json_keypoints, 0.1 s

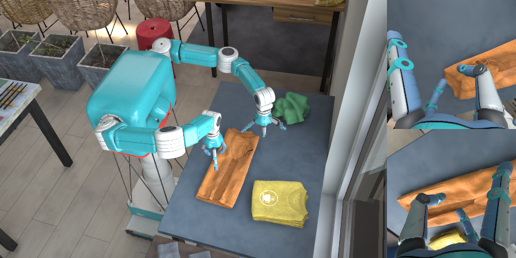R 393 -81 104, 0 0 -100, 93 36 0, 32, tips 0 -23 123, 93 0 111, 0 23 123, -96 0 108. L 571 93 100, 0 -1 -100, 30 -96 1, 32, tips 0 23 123, 96 0 109, 0 -23 123, -95 0 110. Base. Camera 765 -1001 1369, -30 60 -74, 94 32 -12
{"right": {"points": [393.3, -81.0, 224.4, 369.0, -90.8, 104.4, 417.7, -71.8, 104.4], "thumb": [0.0, -23.0, 123.4], "index": [93.3, 0.0, 111.2], "middle": [0.0, 22.7, 123.2], "ring": [-96.4, 0.0, 108.2]}, "left": {"points": [571.0, 93.6, 220.3, 578.5, 68.1, 100.5, 563.2, 117.4, 100.1], "thumb": [0.0, 22.6, 123.0], "index": [96.1, 0.0, 108.7], "middle": [0.0, -22.5, 123.5], "ring": [-94.5, 0.0, 110.1]}, "base": [0.0, 0.0, 0.000]}

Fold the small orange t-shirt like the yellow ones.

{"right": {"points": [390.3, -58.3, 225.0, 366.1, -68.2, 105.0, 414.0, -47.0, 105.0], "index": [96.8, 0.0, 107.7], "middle": [0.0, 22.9, 123.1], "ring": [-96.2, 0.0, 108.7]}, "left": {"points": [571.3, 98.6, 219.7, 575.9, 72.3, 99.9, 568.0, 123.4, 99.6], "index": [96.5, 0.0, 108.6], "middle": [0.0, -22.6, 123.5], "ring": [-97.0, 0.0, 107.6]}, "base": [-0.2, 0.0, 0.000]}
